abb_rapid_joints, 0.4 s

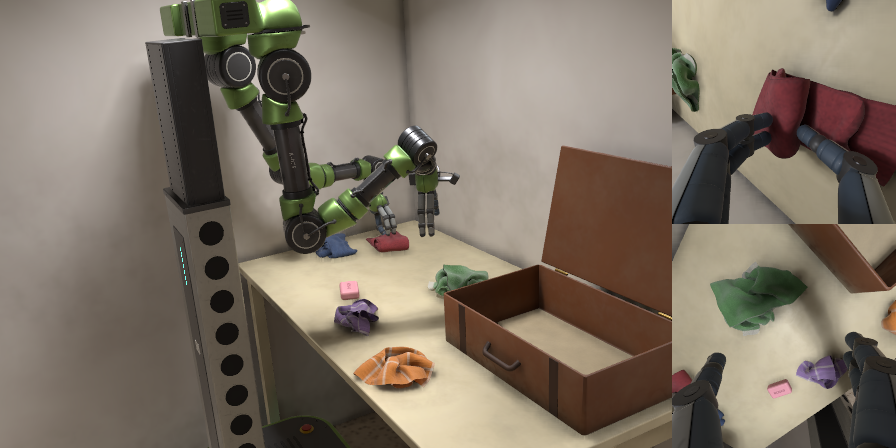R joints 17 -5 132 37 -100 130, 436 -256 252, 7 0 -100, -67 -74 -5, 126, tips 0 -75 146, 12 74 147, -12 74 147. L joints 12 20 66 -3 -85 -103, 569 244 49, -2 -60 -80, 2 80 -60, 27, tips 0 23 145, 12 -21 146, -12 -21 146. Torso joints 711. Base. Camera -457 -1692 815, 38 87 -31, 90 -42 -9
T_ROB_R: MoveAbsJ [16.9,-4.6,131.5,37.4,-100.3,130.5], vmax, fine, tool0;
T_ROB_R: g_MoveTo 126.1;
T_ROB_R: Set_thumb [0.0,-74.7,145.6];
T_ROB_R: Set_index [11.5,73.6,146.5];
T_ROB_R: Set_middle [-11.5,74.0,147.0];
T_ROB_L: MoveAbsJ [11.6,19.5,66.4,-3.0,-85.2,-103.0], vmax, fine, tool0;
T_ROB_L: g_MoveTo 26.6;
T_ROB_L: Set_thumb [0.0,23.0,145.3];
T_ROB_L: Set_index [11.5,-20.7,146.3];
T_ROB_L: Set_middle [-11.5,-20.8,146.2];
Set_torso [711.4];
Set_base [0.0,0.0,0.0];

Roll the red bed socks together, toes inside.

T_ROB_R: Set_thumb [0.0,-74.9,145.3];
T_ROB_R: Set_index [11.5,72.9,147.2];
T_ROB_R: Set_middle [-11.5,74.4,146.8];
T_ROB_L: MoveAbsJ [5.5,17.5,72.6,-18.1,-87.9,-96.8], vmax, fine, tool0;
T_ROB_L: g_MoveTo 30.9;
T_ROB_L: Set_thumb [0.0,24.8,145.7];
T_ROB_L: Set_index [11.5,-23.4,146.3];
T_ROB_L: Set_middle [-11.5,-23.5,146.2];
Set_base [0.2,0.1,0.0];
